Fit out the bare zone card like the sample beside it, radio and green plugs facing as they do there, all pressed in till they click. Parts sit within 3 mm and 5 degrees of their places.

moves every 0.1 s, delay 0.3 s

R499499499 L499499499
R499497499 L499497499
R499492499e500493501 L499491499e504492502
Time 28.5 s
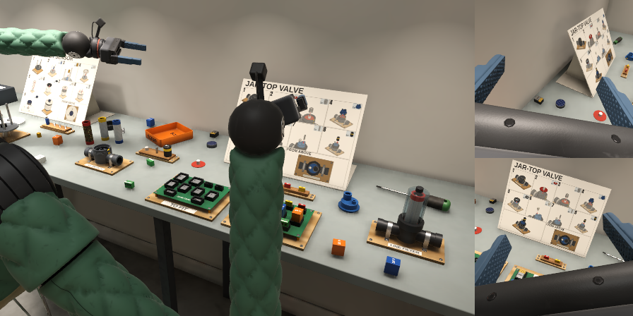C526 R524558436523519596590459486110e503666345 L424555570598516510506521402110e243544558

R499484499e500486501 L499484499e504485502
R499477499e500479500 L499478499e504478502
R498473499e503475500 L499473499e504474501
R499471499e505472500 L499470499e504471500
R499475499e503476500 L499475499e504474501
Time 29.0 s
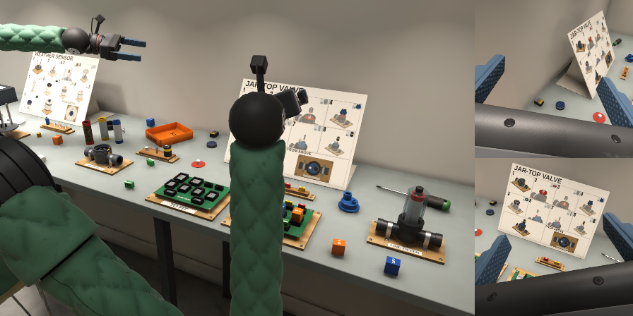C526 R524553436523519596590459486110e503661345 L424550570598516510506521402110e243539558

R499476499e501478501 L499477499e504477501
R499478499e499479501 L499479499e504478502
R499477500e499479501 L499478500e504478502
R499476499e500478501 L499476499e504477502
R499477499e500479501 L498477499e504478502
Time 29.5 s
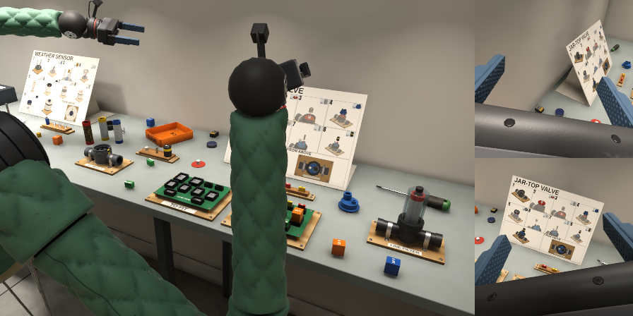C526 R524540436523519596590459486110e505648345 L424537570598516510506521402110e243526557

R499478499e500479500 L499478499e504478502
R499479499e499480500 L499479499e504478502
R499478499e499480501 L499478499e504478502
R499479499e497481501 L499480499e504480503
R498483499e495485501 L499484499e504485504
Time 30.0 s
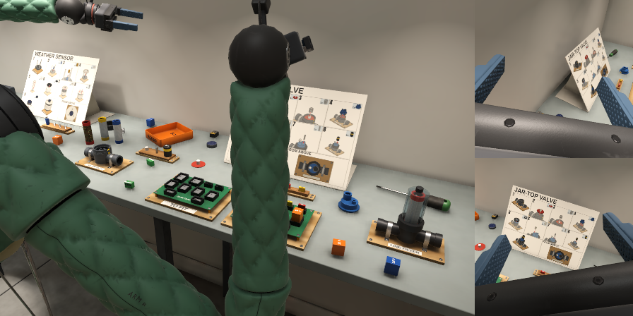C526 R524529436523519596590459486110e505637345 L424526570598516510506521402110e243515557

R498491499e496492501 L499491499e504491503
hold
hold
hold
hold
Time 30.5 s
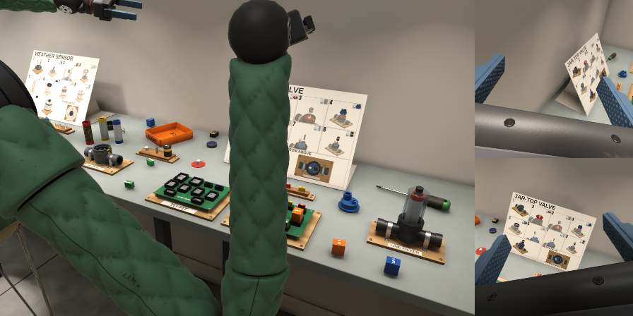C526 R524523436523519596590459486110e503631345 L423520570598516510506521402110e243509558

hold
B498505496
B493516487
B487530475
B481543465
B478551458
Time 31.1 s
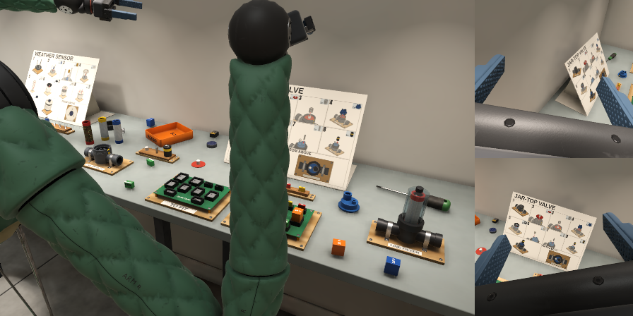C526 R524523434524519595590459486110e499631343 L424520570598516509506521402110e243509560

B477555455
B478554456
B480547462
B485535471
B491519484
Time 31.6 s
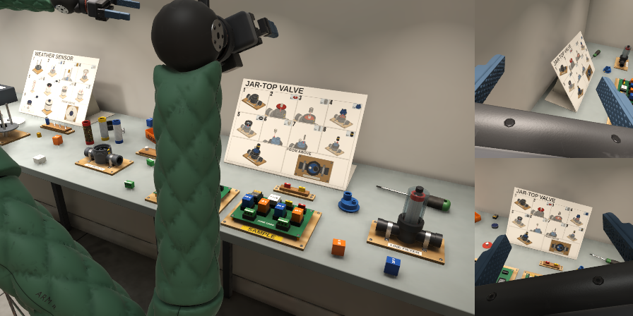C526 R501522416536519591587459474110e465631328 L420520564599515496493521403110e241509579

hold
hold
hold
hold
hold
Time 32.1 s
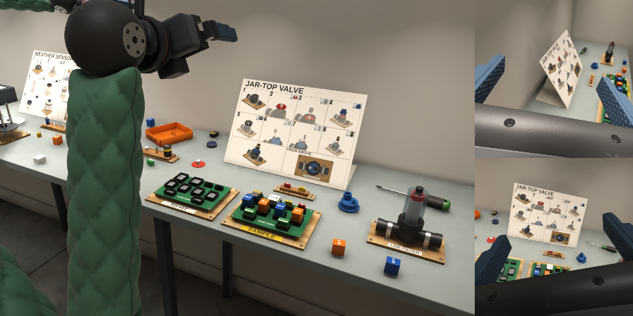C526 R490523409542519589585459468110e450632324 L420520561598516489486521403110e242509587

hold
hold
hold
hold
hold
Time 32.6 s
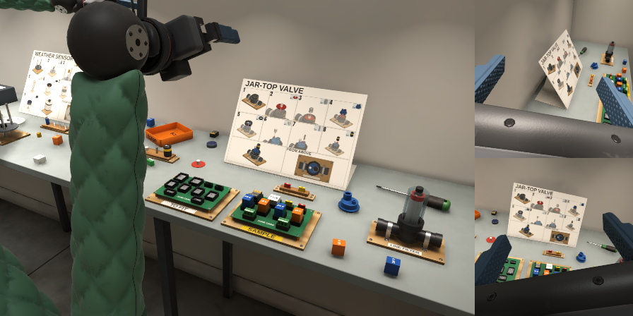C526 R490523408542519589585459468110e451631324 L420520561598516489486521403110e241509586

R508505499499504501460
R517511499499508503460
R527518499498511504460
R533522498498514505460
R538524498498516505470
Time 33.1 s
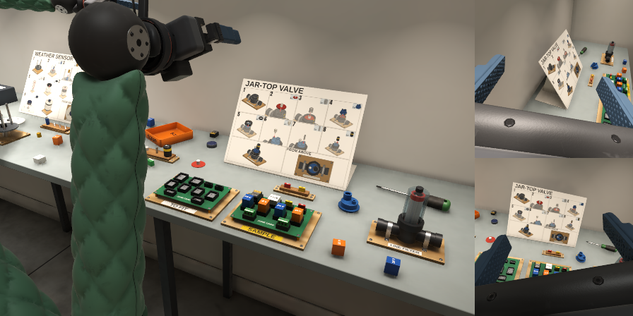C526 R493525408545520587585460465109e450632323 L420520561598516489486521403110e241509586

R538525498498516506500
R537525498499516506500
R536524497499516506500
R536524497499516505500e500505508
R536523497499516505500e501504510
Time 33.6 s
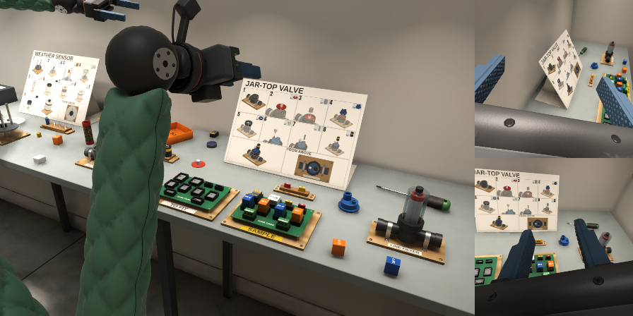C526 R511537408563528573577466447048e446634322 L420520561598516489486521403110e241509586

R536524497500517506500
R535523497501517506500
R534524497501516506500
R534523497501516506500
R535524497501516505500
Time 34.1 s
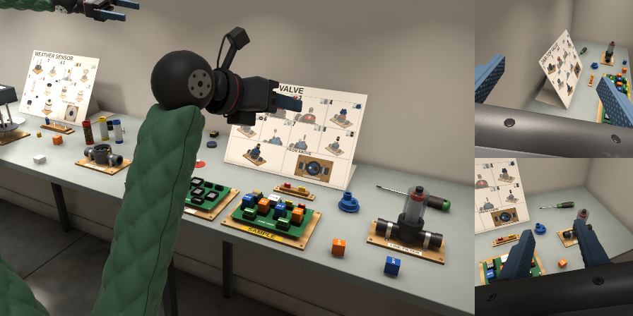C526 R530550407577536552562473426048e446636326 L420520561598516489486521403110e241509586

R534523497501516505500
R534523497501516505500
R534522498502516505500e513490502
R531522498502515505500e519469469
R527519497502514504500e523450446
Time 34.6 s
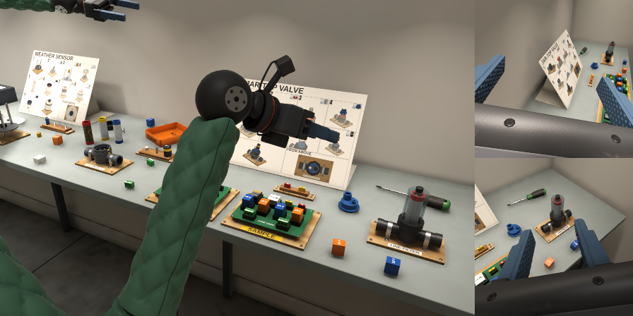C526 R549563406585543530542480411048e449637333 L420520561598516489486521403110e241509586

R527519496502514504500e526440445
R529522497503515505500e528438458
R531525497504516505500e529439471
R531526498504516505500e527449486
R530527498504516505500e526459499
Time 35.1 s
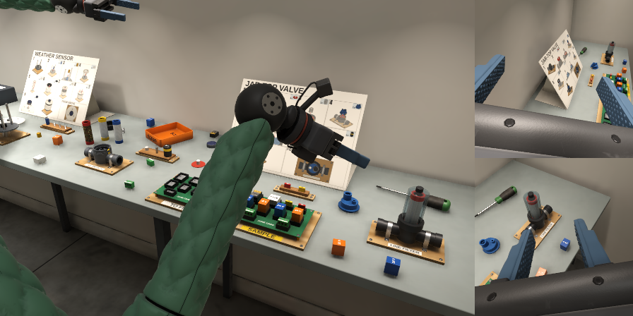C526 R565574405586550509518485403048e460614312 L420520561598516489486521403110e241509586

R529529497504516505500e524469509
R527529497504517504500e522478516
R524529497504516504500e520485522
R522531498505517503500e518491525
R519534499505516503500e516498528
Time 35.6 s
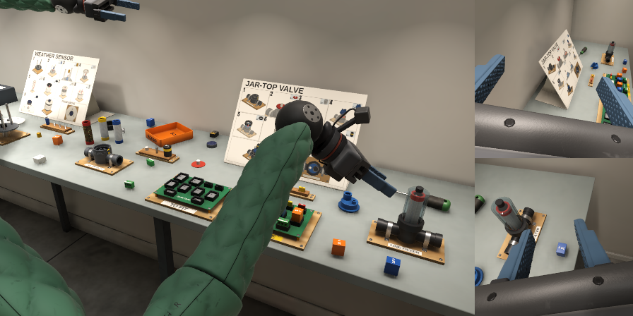C526 R581590404581557487490492401048e471594310 L421520561598516489486521403110e241509586

R514537499505515503500e513503527
R508537499504513503500e509505523
R504534499503509501500e505506517
R501528500501504500500e502507512
R498519500e501506508
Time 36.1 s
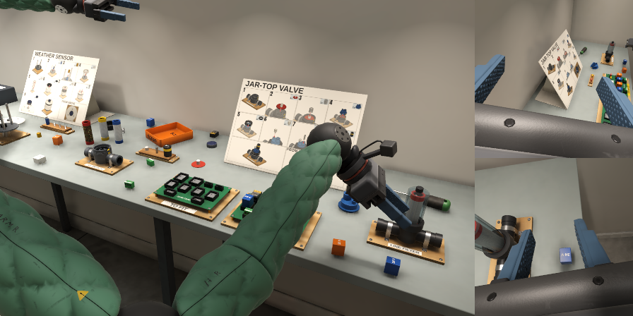C526 R592608403571563470462499407048e478591319 L421520561598516489486521403110e241509586

hold
R498500499
hold
hold
hold
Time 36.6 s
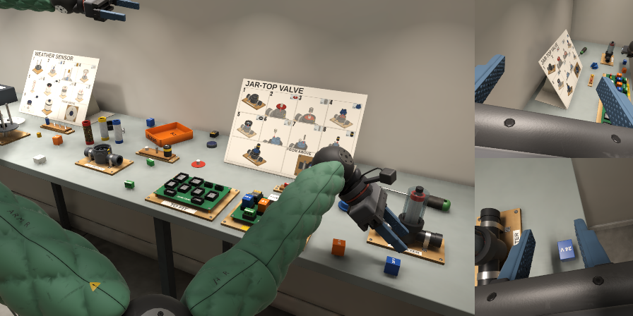C526 R593619403569564467457500410048e478591320 L420520561598516489486521403110e241509586

hold
R498496500
R497495500
hold
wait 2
R497520498502500504500e503497503
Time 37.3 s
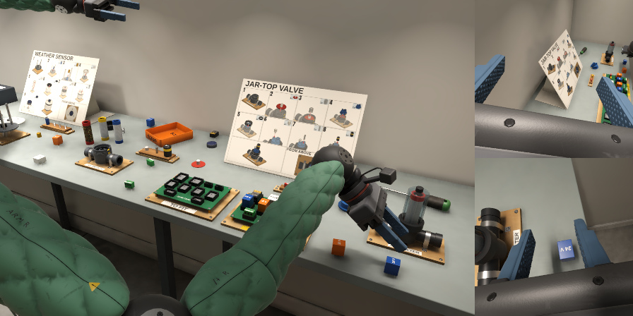C526 R592619403569564467457500410048e478591320 L420520561598516489486521403110e241509586

R495541495503500507500e501500502
R495541495
R496527498501500502500
R498512500
hold
hold
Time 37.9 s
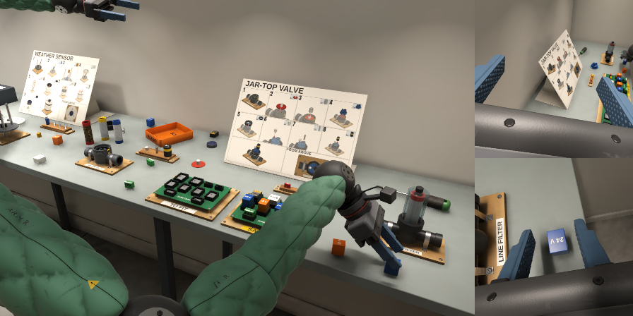C526 R591633402565569469457500410048e477592319 L420520561598516489486521403110e241509586

hold
R499498500500500500460
R499498500500500500460
R499498500500500500460
hold
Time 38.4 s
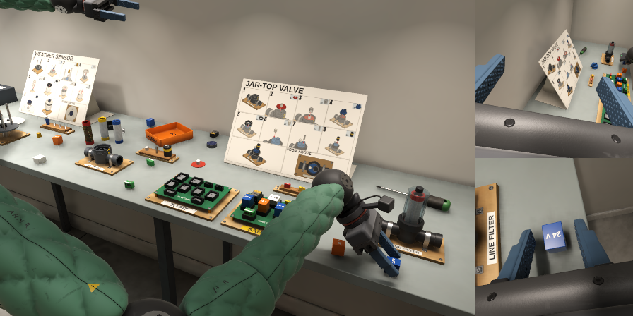C526 R591635402565570469457500410048e477592319 L420520561598516489486521403110e241509586

R498498499500500499473
hold
R498495500500500500500
R497484501
R493472502500498500500
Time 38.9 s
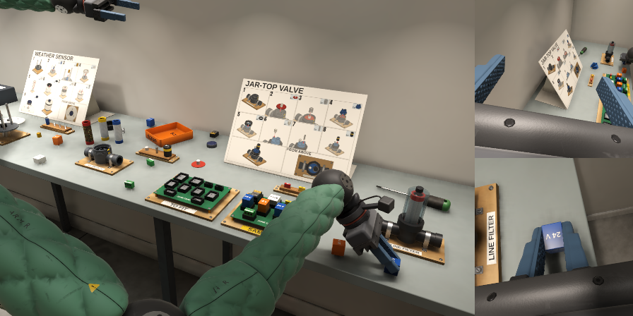C526 R591635401565569469457500410021e477592319 L420520561598516489486521403110e241509586

R477469506500493500500
R459474512500487500500
R447482516500484500500
R444487518501483500500
R443492520501483500500
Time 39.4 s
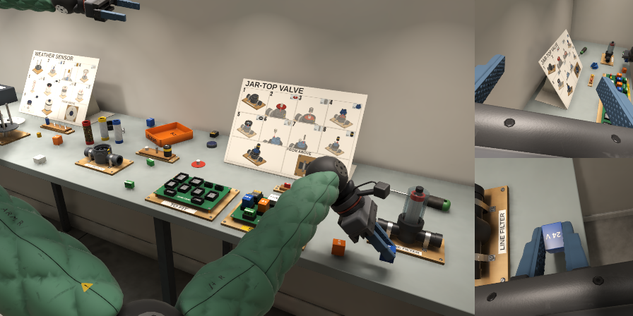C526 R583625404568569475465499406021e476586312 L421520561598516489486521403110e241509586

R445496522500483501500
R444498524500483501500
R445497525500483500500
R445497526500483500500
R444497527500483500500
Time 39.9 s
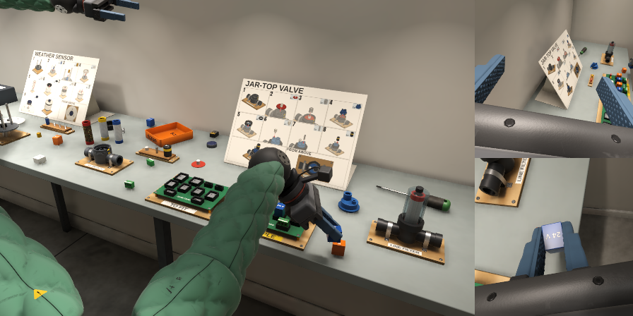C526 R555621414572569496495500400021e471576298 L420520561598516489486521403110e241509586

R446497528500483501500e500498499
R446497530500483501500
R447497532501483500500
R447498533501483500500
R448497534500482500500
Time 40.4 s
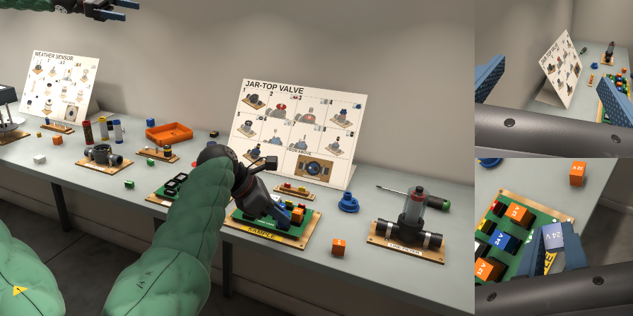C526 R528620428570570517524500403021e470572294 L420520561598516489486521403110e241509586

R449497534500483500500
R450497535500483500500
R450497537500483500500e505526522
R451497538500483500500
R452497539501483500500
